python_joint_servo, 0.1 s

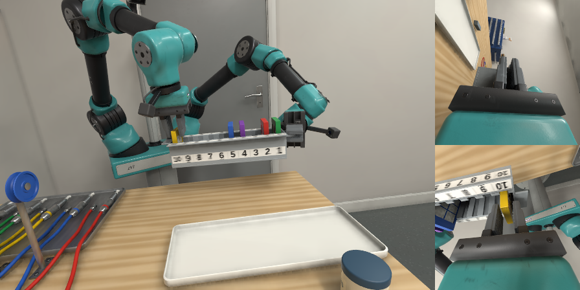R joints -19 43 83 -7 69 57, 645 -84 190, -21 15 -97, -55 -84 -2, 22. L joints 8 53 74 100 53 -50, 819 150 159, 67 -74 0, 0 0 100, 8. Camera 1188 -255 291, -85 45 -26, 49 87 -9
right.servo_j([-0.331, 0.747, 1.448, -0.118, 1.209, 1.000])
right.gripper.move(0.022)
left.servo_j([0.144, 0.931, 1.289, 1.743, 0.919, -0.866])
left.gripper.move(0.008)

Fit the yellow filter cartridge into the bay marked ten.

right.servo_j([-0.340, 0.729, 1.426, -0.113, 1.248, 1.003])
left.servo_j([0.144, 0.931, 1.289, 1.747, 0.923, -0.850])
left.gripper.move(0.000)
